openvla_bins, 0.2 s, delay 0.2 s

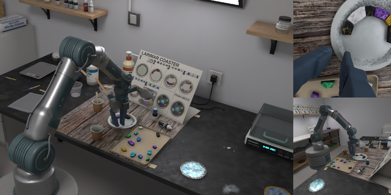R -129 128 1801, -5 87 49, 80 -26 54, 20. Base. Camera 1034, 5 -87 -49

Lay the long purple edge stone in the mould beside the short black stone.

144 146 100 140 127 113 59 128 128 128
